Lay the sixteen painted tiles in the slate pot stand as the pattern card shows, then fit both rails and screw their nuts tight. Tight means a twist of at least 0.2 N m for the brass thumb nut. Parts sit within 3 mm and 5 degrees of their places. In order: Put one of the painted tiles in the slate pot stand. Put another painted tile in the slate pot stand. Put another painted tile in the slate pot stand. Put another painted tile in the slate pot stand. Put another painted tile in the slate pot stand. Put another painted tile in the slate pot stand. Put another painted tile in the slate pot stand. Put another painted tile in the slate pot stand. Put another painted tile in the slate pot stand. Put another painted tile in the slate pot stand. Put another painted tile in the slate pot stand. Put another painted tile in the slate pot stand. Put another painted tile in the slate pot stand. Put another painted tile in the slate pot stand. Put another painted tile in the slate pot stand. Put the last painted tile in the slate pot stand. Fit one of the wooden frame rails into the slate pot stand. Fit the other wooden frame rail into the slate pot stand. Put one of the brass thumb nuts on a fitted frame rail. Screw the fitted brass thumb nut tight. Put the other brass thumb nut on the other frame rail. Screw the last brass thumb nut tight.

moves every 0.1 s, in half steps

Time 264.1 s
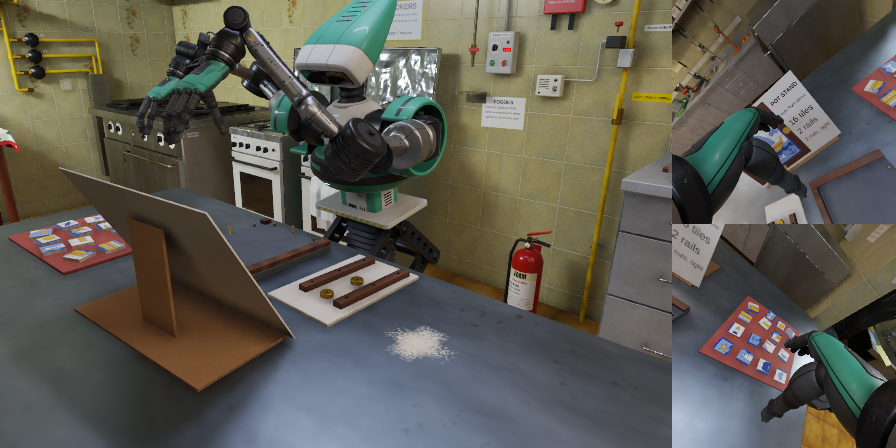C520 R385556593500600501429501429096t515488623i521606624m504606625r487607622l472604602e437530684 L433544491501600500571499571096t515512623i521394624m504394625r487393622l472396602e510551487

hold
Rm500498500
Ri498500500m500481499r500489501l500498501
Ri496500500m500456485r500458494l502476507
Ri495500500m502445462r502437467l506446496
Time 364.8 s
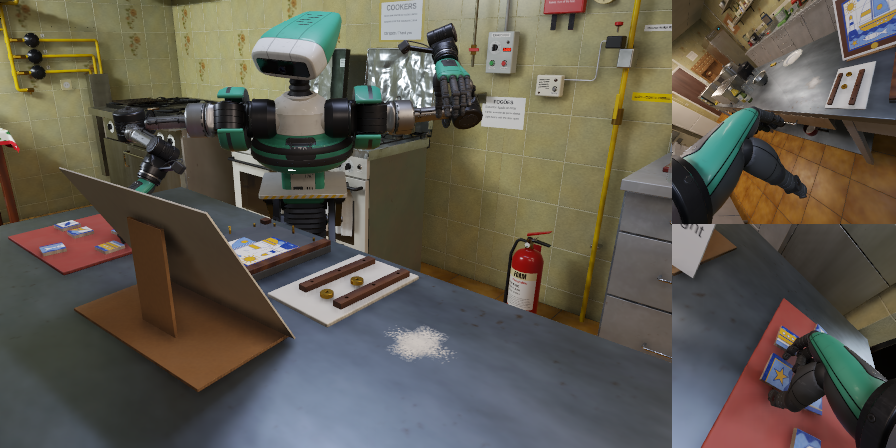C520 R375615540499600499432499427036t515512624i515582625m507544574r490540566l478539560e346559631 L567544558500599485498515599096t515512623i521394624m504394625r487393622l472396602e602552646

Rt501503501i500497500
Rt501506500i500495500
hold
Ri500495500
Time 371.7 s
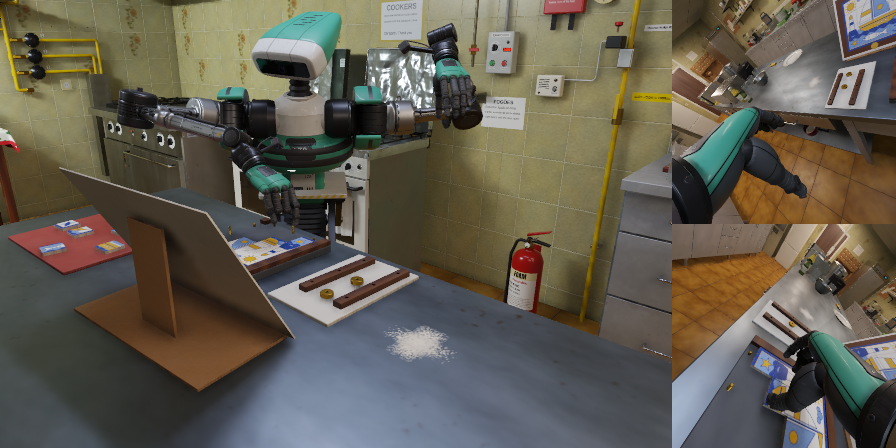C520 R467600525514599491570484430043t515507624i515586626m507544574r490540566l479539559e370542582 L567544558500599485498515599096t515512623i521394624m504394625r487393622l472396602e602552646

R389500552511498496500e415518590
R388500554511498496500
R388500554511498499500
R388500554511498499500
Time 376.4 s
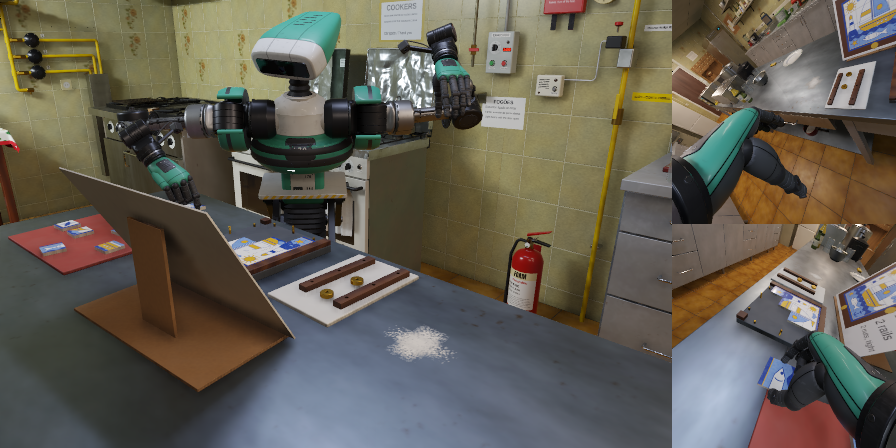C520 R409601555521595522572500431030t516513624i516573625m507544564r490541558l479541552e345561638 L567544558500599485498515599096t515512623i521394624m504394625r487393622l472396602e602552646

R616500454m500501498r499501499l500501499
R615500455499502498500
R614498454e520460395
R614498454t501514498i501487498r500501499e530456392
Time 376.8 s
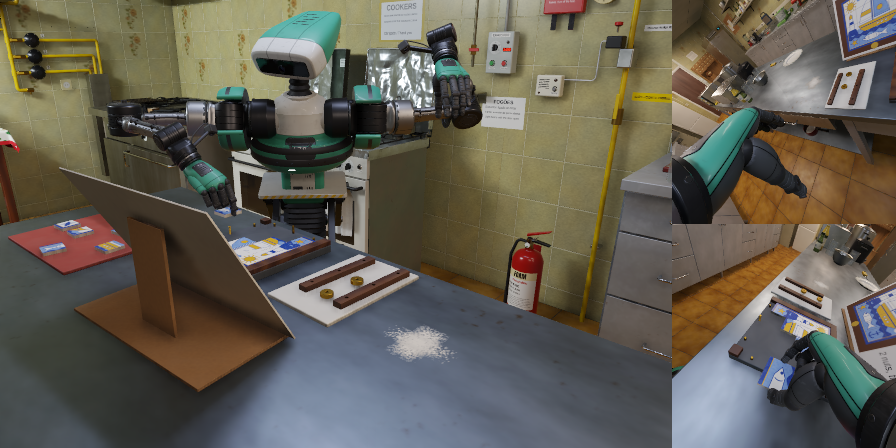C520 R434600546521595522572500430031t516513624i515573625m507545563r490541557l478542552e348553616 L567544558500599485497515599096t515512623i521394624m504394625r487393622l472396602e602552646

R614498454e543456392
R612502455e556460394
R610500456
R599504460497502499500
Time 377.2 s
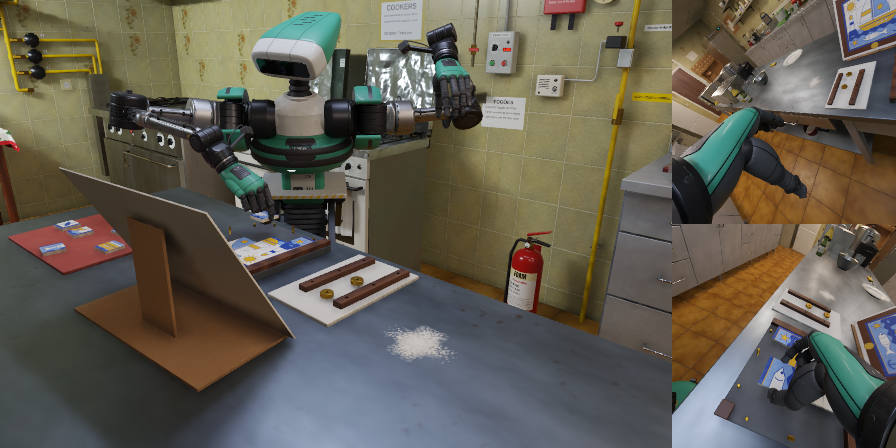C520 R458601537521595522572500430030t516514624i515574626m507545563r490542556l478542551e360544593 L567544558500599485498515599096t515512623i521394624m504394625r487393622l472396602e602552646

R573518471
R545528482
R519520489
R504508495
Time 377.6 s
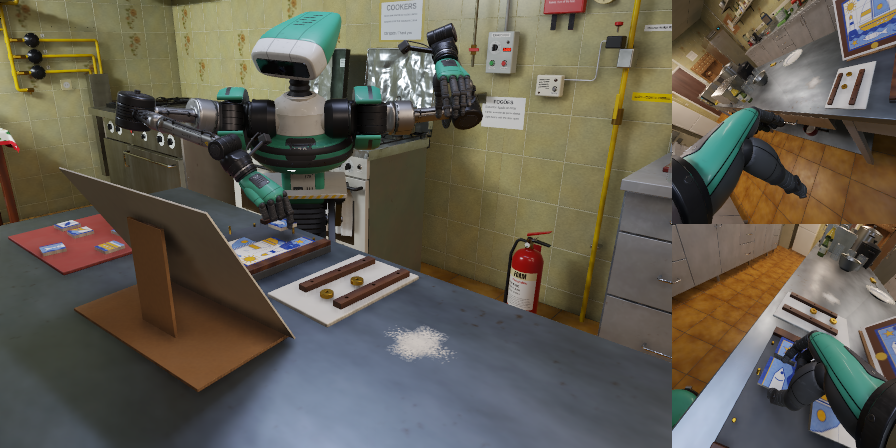C520 R467605533521596521571500430030t516514624i515574626m507545563r490542556l478542551e368543584 L567544558500599485498515599096t515512623i521394624m504394625r487393622l472396602e602552646

hold
R498500501
hold
hold
R500510496501500502500
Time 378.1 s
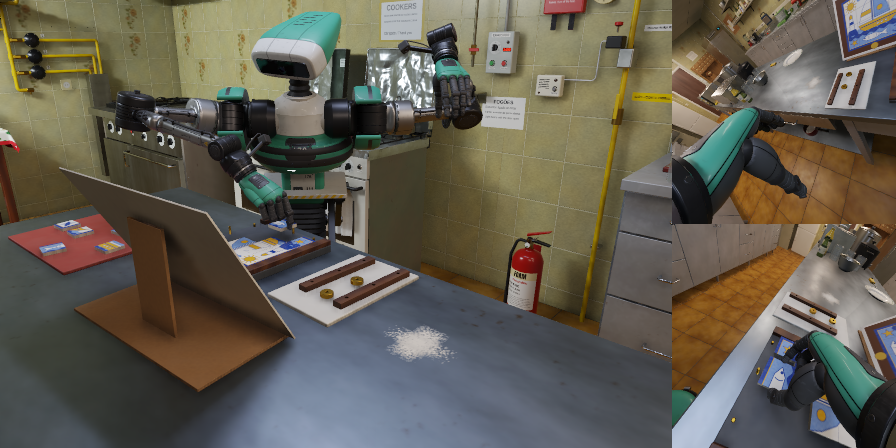C520 R467605533521596520571499430030t516514624i515574626m507545563r490542556l478542551e368544584 L567544558500599485498515599096t515512623i521394624m504394625r487393622l472396602e602552646

R502522492502498504500
R502526495502498504500
R501522497
R496516497
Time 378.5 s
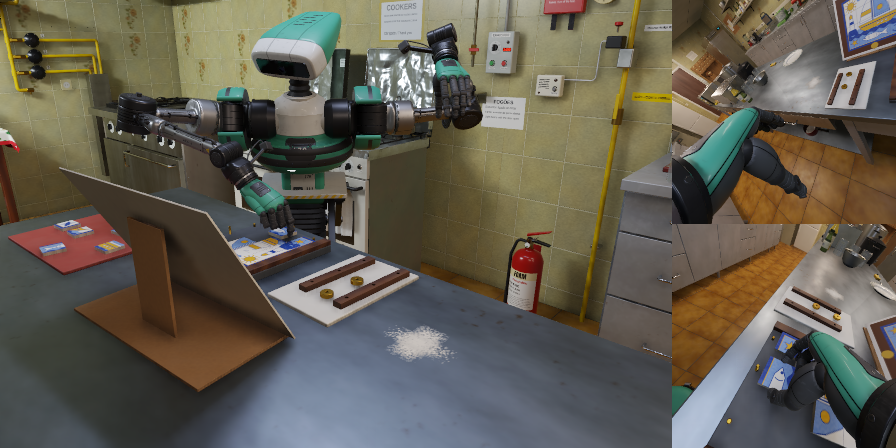C520 R467610532519596522572502430030t516514624i515574626m507545563r490542556l478542551e370545582 L567544558500599485498515599096t515512623i521394624m504394625r487393622l472396602e602552646

R495510496
R495504496
hold
hold
hold
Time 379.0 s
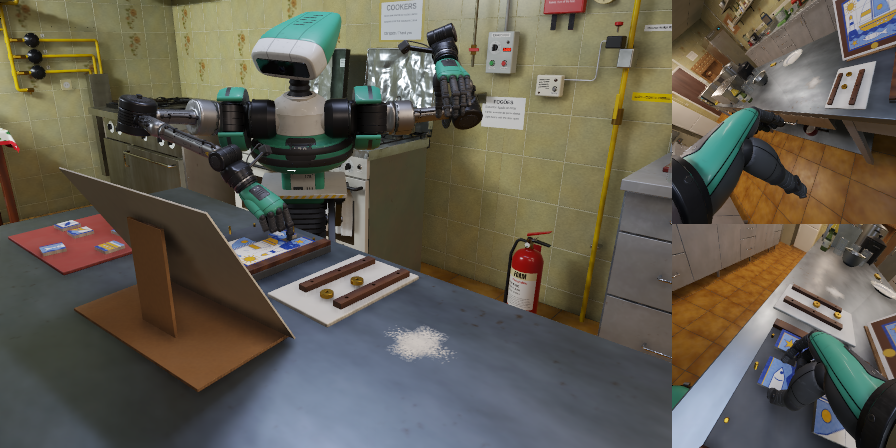C520 R466612532519596522572501430030t517514624i515573626m507545563r490542556l478542551e370546582 L567544558500599485498515599096t515512623i521394624m504394625r487393622l472396602e602552646

R499500498497500499500t500507500i500493499e504494498
R502498499496500497500t499500500i499500500 Le499498503
R501496502493502492500t500499500i500501500
R499494503490502485500t500499500i500502500
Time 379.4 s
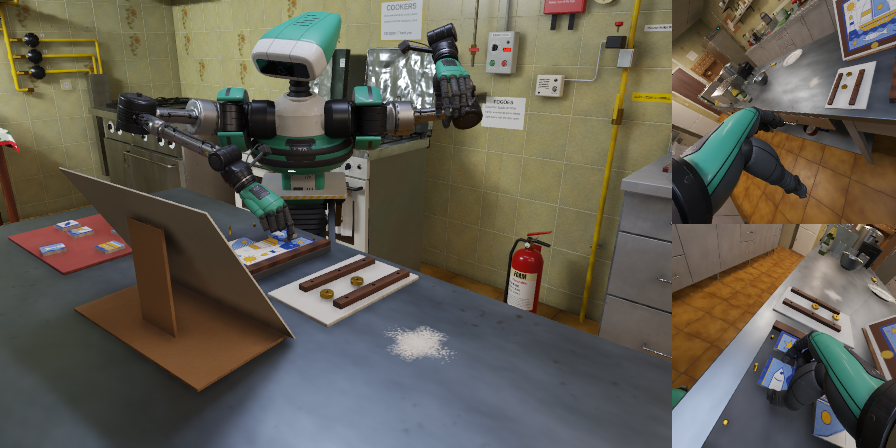C520 R467611531522596519572497430033t517512625i515575626m507545563r490542556l478542551e369545583 L567544558500599485497515599096t515512623i521394624m504394625r487393622l472396602e602552646

R499494507486502483500t500498500i501502500
R502492504486502483500t500497500i500503500
R510494492492500489500t499493500i500510500m500499504r500500503l500499501
R518498483495500496500t499495500i500510500m500498507r500499504l501497503
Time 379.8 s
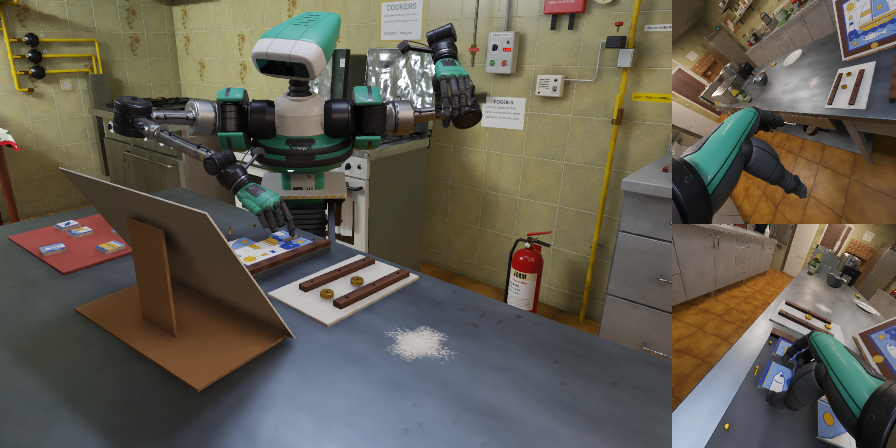C520 R468610531533594510570483430038t517509625i515579626m507544563r490542557l478541552e366548586 L567544558500599485498515599096t515512623i521394624m504394625r487393622l472396602e602552646

R520500478m500499509r500497505l501498505
R518500479500500500500t499500500r500499505l500499503
R512500484t499502500m499501504r500500504l500500502
R506500490t498503500r500501503l500499502
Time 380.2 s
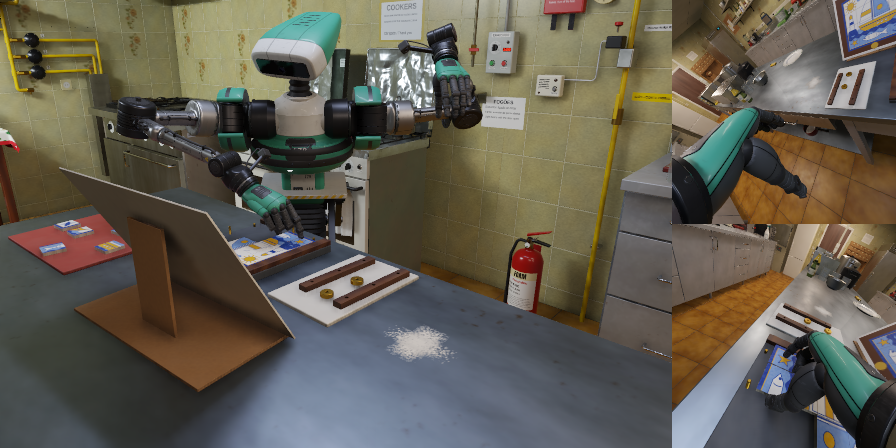C520 R472610527533594510570483431045t516505624i515586626m506543572r490540563l478539556e369548582 L567544558500599485497515599096t515512623i521394624m504394625r487393622l472396602e602552646

R499500498m500500502r500500502l500500502
R496496505t498503500r500500502
R494478506t498503500l501500502
R490460503l501500502
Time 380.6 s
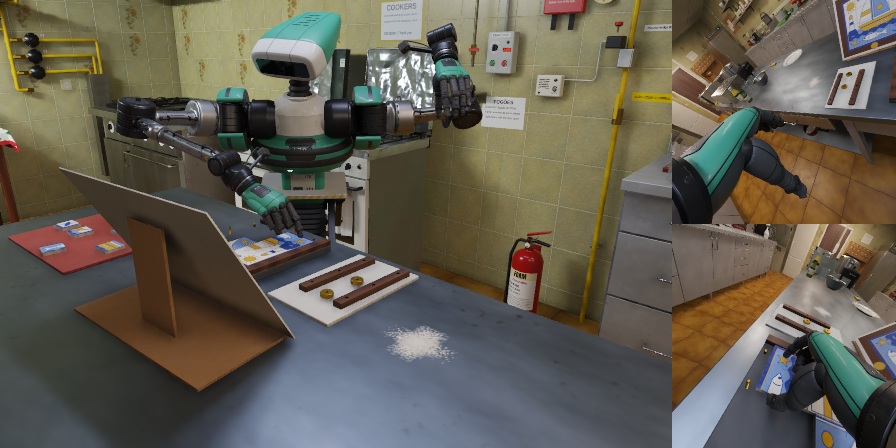C520 R471608527533594510570483430043t514507624i515586626m506543574r490540566l478539558e369547583 L567544558500599485498515599096t515512623i521394624m504394625r487393622l472396602e602552646

R473454508t501501500
R449462514499500503500t501500500
R418476522498498505500e450500562
R395492528498498508500
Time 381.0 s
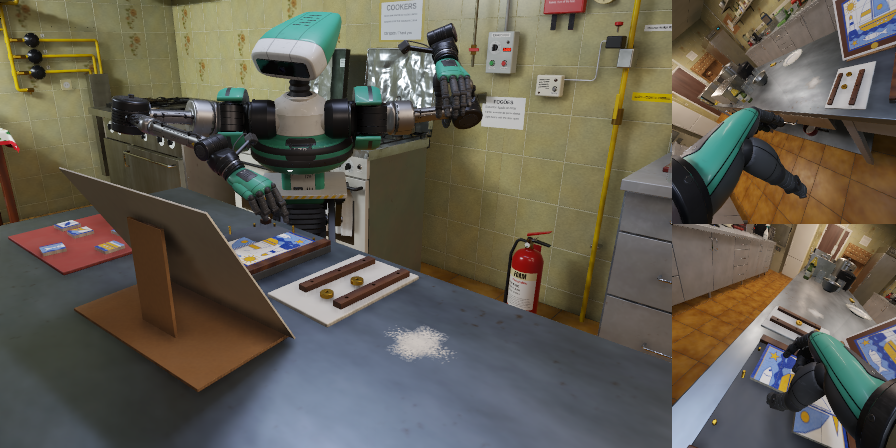C520 R460600530531595509570483431042t515508624i515587626m506543574r490541566l479539560e361547592 L567544558500599485498515599096t515512623i521394624m504394625r487393622l472396602e602552646

R383500532498498508500
R381502533499498507500
R381500533500496509500
R380500531500496509500
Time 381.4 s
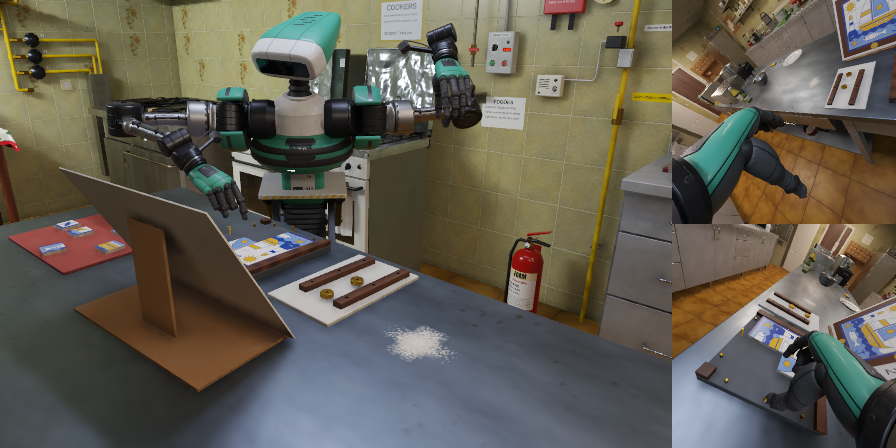C520 R435600536526596507572486432042t515508624i515587626m506543574r490541566l479539560e349553612 L567544558500599485498515599096t515512623i521394624m504394625r487393622l472396602e602552646

R379502532499498507500
R379502532498498508500
R379500532499498510500
R379500532500498509500
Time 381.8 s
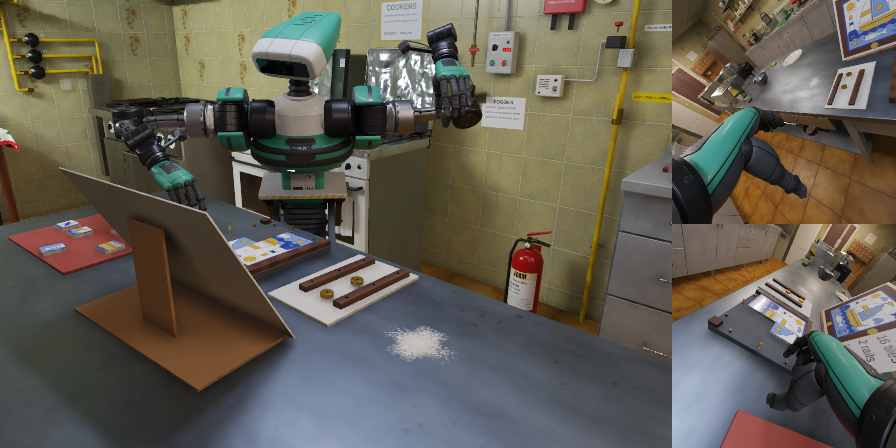C520 R409600543521598506573488433042t515508624i515587626m506543574r490541566l479539560e345558631 L567544558500599485498515599096t515512623i521394624m504394625r487393622l472396602e602552646

R379500532500498509500e502524563
R379502532499496510500e506526556
R380502531498496508500
R379498532499498507500
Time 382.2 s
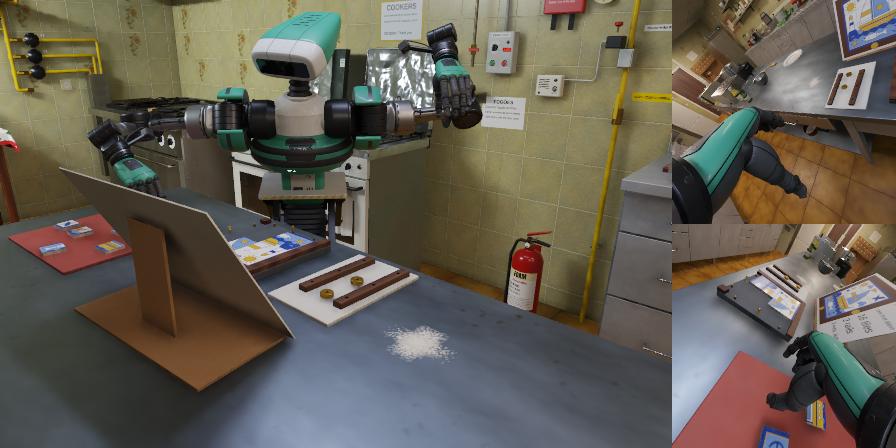C520 R383600549515599504575491435042t515508624i515587626m506543574r490541566l479539560e346563643 L567544558500599485498515599096t515512623i521394624m504394625r487393622l472396602e602552646

R378502535500498509500
R379500532499498510500
R379500530499498510500e504510511
R379502532500498509500
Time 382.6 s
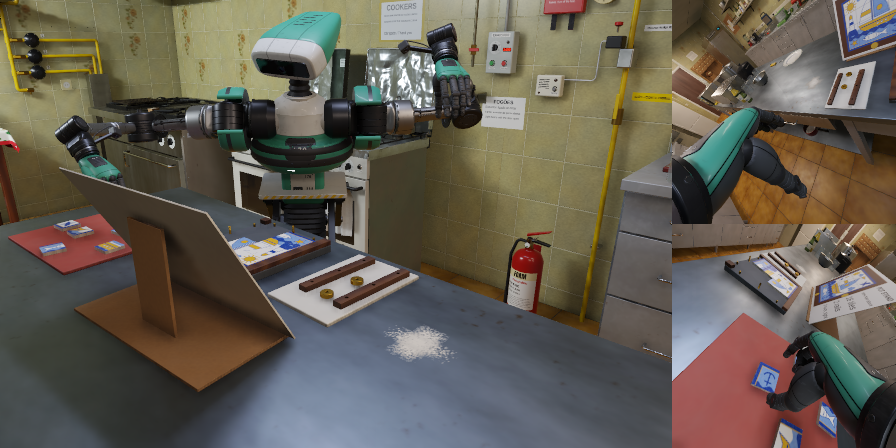C520 R357600556510599503576494436042t515508624i515587626m506543574r490541566l479539560e347565649 L567544558500599485498515599096t515512623i521394624m504394625r487393622l472396602e602552646

R379500532500498509500
R379504532498498508500
R384524529498498508500
R394544526500498509500
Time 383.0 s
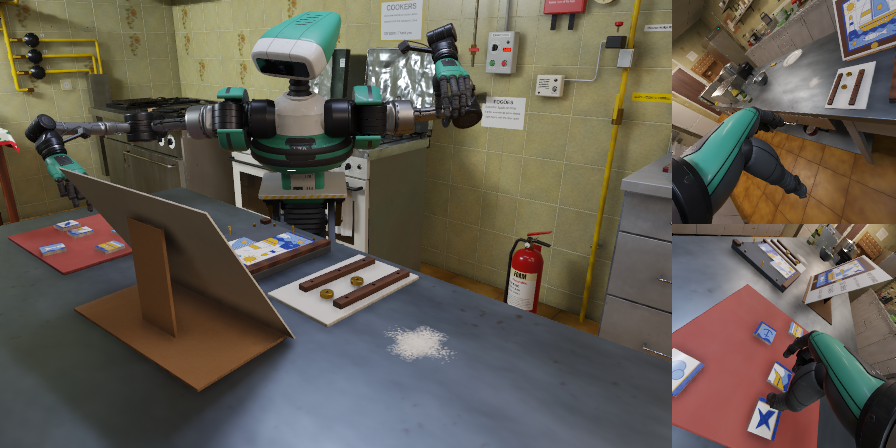C520 R331602562505600501577496437042t515508624i515587626m506543574r490541566l479539560e346564647 L567544558500599485498515599096t515512623i521394624m504394625r487393622l472396602e602552647

R422548520499500507500
R452540513500500504500
R476522506500500504500
hold
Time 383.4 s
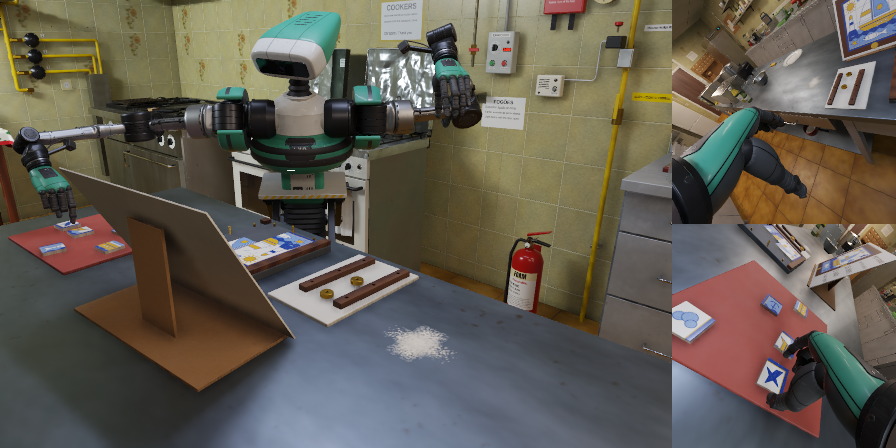C520 R319610565502600500578499437042t515508624i515587626m506543574r490541566l479539560e346562644 L567544558500599485498515599096t515512623i521394624m504394625r487393622l472396602e602552647

hold
hold
hold
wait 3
R499498498
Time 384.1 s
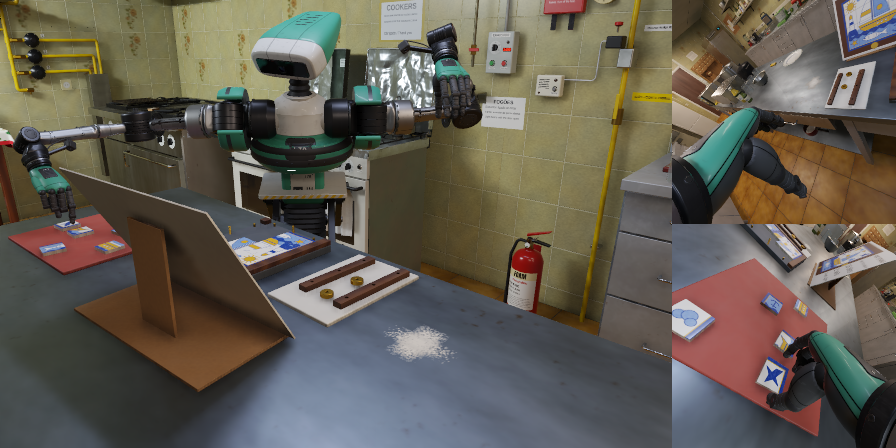C520 R319610565501600500578499437042t515508624i515587626m506543574r490541566l479539560e346562644 L567544558500599485498515599096t515512623i521394624m504394625r487393622l472396602e602552646

hold
hold
hold
R502508499500498500500t500504500i500497500
R502518499
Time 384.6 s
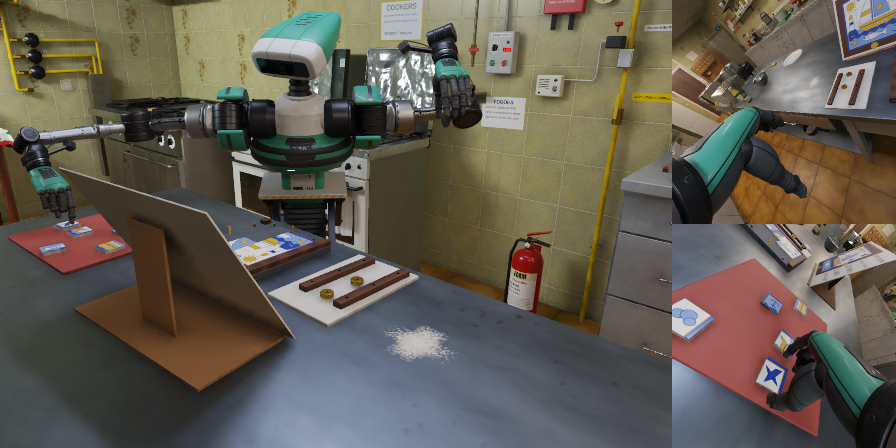C520 R319611565501600500578499438042t515508624i515586626m506543574r490541566l479539560e346562644 L567544558500599485498515599096t515512623i521394624m504394625r487393622l472396602e602552646

R500524500t500504500i500497500e500508496
R500526500t500504500i500496500
R500516500499500498500
Rt500503500i500496500
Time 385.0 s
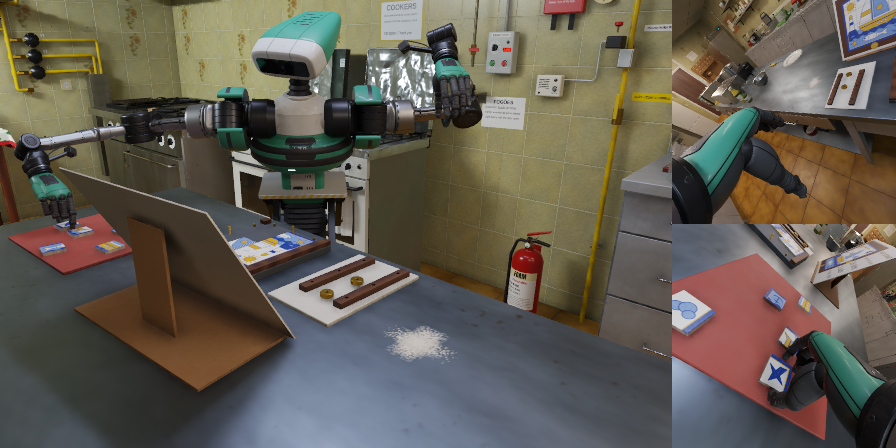C520 R319615565502600500578499438036t515512624i515581626m506543574r490541566l479539560e346563643 L567544558500599485498515599096t515512623i521394624m504394625r487393622l472396602e602552647

Rt500504500i500495500
hold
Rt500504500i499495500
Rt500505500i500494500
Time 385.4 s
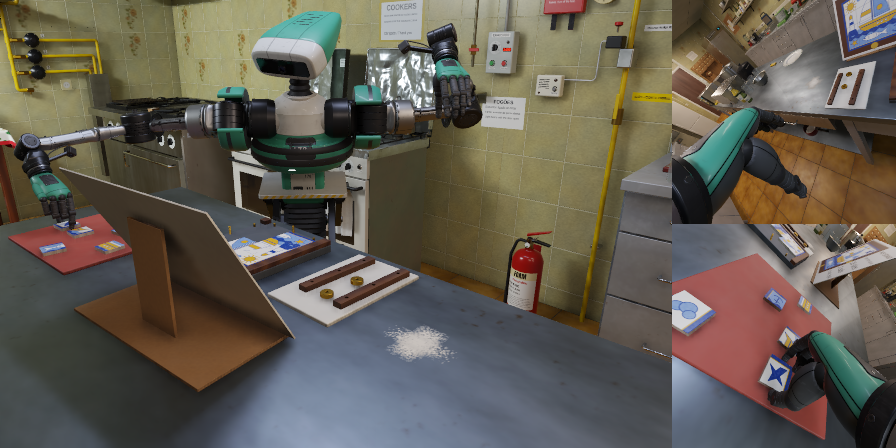C520 R319615565501600501578499438033t515512624i515576626m506543574r490541566l479539560e346563643 L567544558500599485498515599096t515512623i521394624m504394625r487393622l472396602e602552647

Ri500494500
Rt500502500i500496499
Rt501508499i501493498m500500499r500500499l500500499
R498504501t501513499i501489498m500500497r500500497l500500497
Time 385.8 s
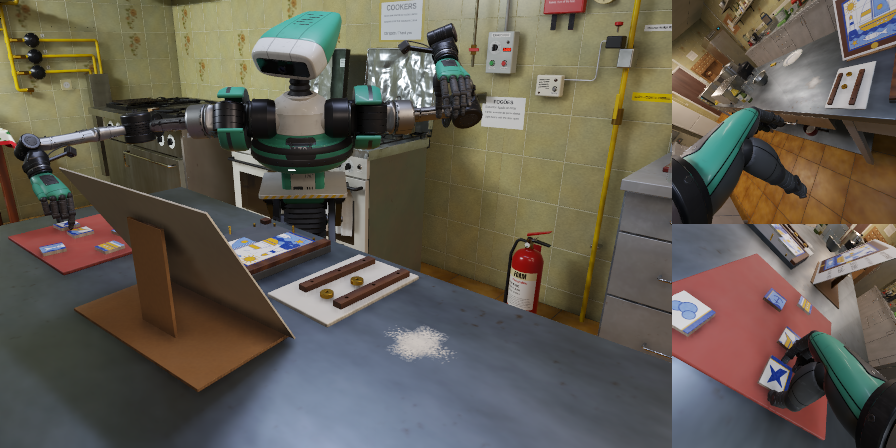C520 R319615565502600501578499438032t515512624i515573625m507543574r490541566l479539559e346563643 L567544558500599485497515599096t515512623i521394624m504394625r487393622l472396602e602552647

R498486501t501515499i502488498l501500497
R504464500i501488498m500500497r500500497
R519446494500508500500t500515498i501486497m500500497r500500497l501501497
R541440487500518500500m500500497
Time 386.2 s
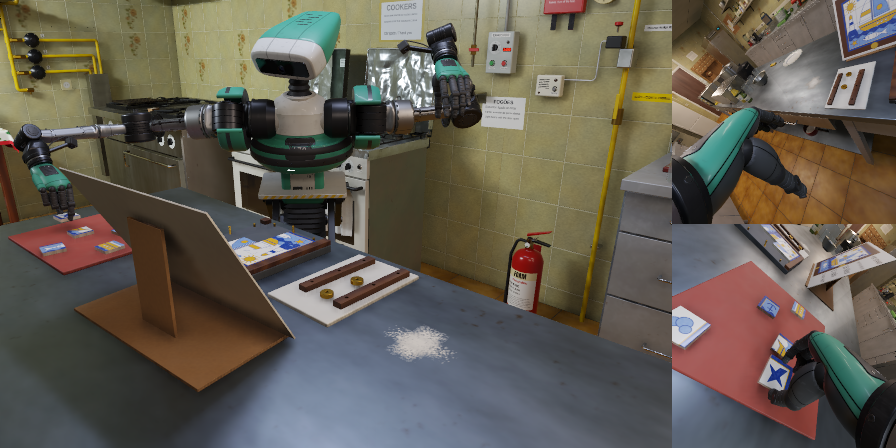C520 R322607564502600500576499435030t515514624i515573625m507543570r490540562l479539555e346563644 L567544558500599485498515599096t515512623i521394624m504394625r487393622l472396602e602552647

R571448475499532498500m500500497r500500497
R599462464499542498500t501514498m500500497r500500497l500500498
R614478458500548500500e513518545
R620492457499552498500m500500497r500501497l500500498
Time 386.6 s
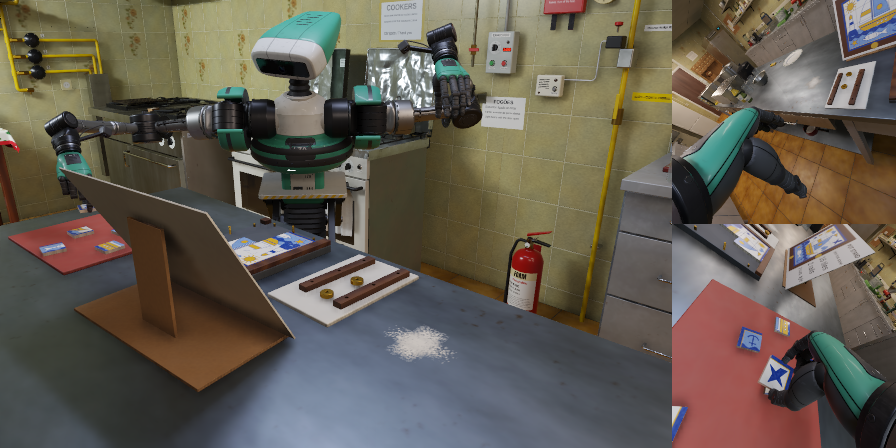C520 R343600556501600500551500414030t515514624i514573625m507544566r490540559l479540553e348566654 L567544558500599485497515599096t515512623i521394624m504394625r487393622l472396602e602552647

R624498455497554499500
R624500455497554499500
R624500455499552498500m500501498r499501499l500501499e491484480
R624500455499552498500e483482452
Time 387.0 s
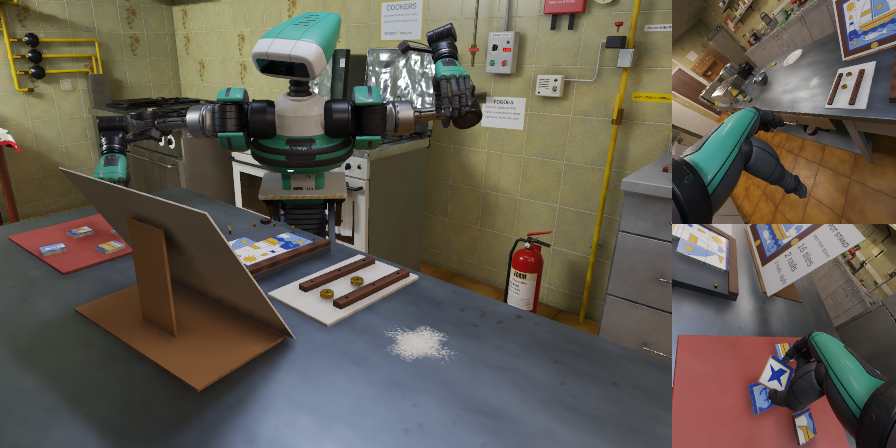C520 R369600547500600499514499401030t515514624i514573625m507544564r490542557l479540551e348563655 L567544558500599485497515599096t515512623i521394624m504394625r487393622l472396602e602552646

R623500453499552498500e481478424
R623498453499554498500m500501499r500501499l500501500
R624500455499554498500
R621500454499554498500
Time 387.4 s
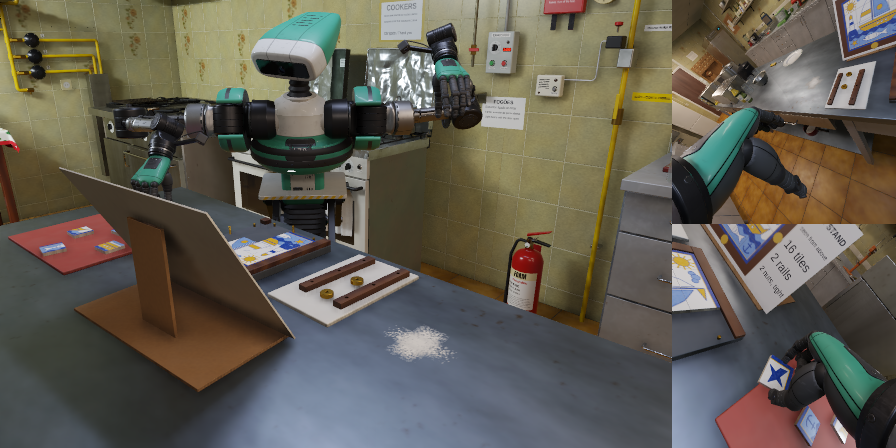C520 R396600538500600498475498403031t515514624i514573625m507545562r490543556l478542551e345558632 L567544558500599485497515599096t515512623i521394624m504394625r487393622l472396602e602552646

R621502454500554500500e537458318
R621500454500554500500e566454316
R616500457500552500500e589464330
R607508462502546499500e597476360
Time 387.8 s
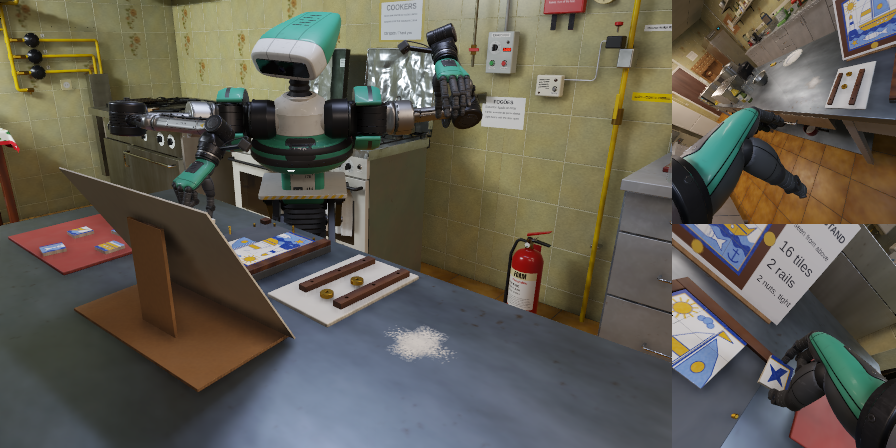C520 R421601528499600499439498420031t515514624i514573625m507545562r490543556l478542551e358549594 L567544558500599485498515599096t515512623i521394624m504394625r487393622l472396602e602552646

R580518472500534500500e581492403
R549524482500520500500
R519522494500510500500
hold
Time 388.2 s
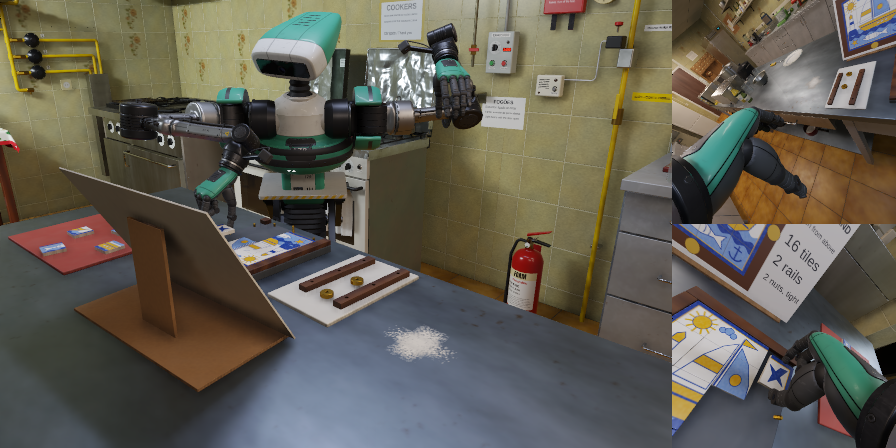C520 R430604525498600499429497430031t515514624i514573625m507545562r490543556l478542551e371549580 L567544558500599485498515599096t515512623i521394624m504394625r487393622l472396602e602552646

hold
R501500502
hold
hold
hold
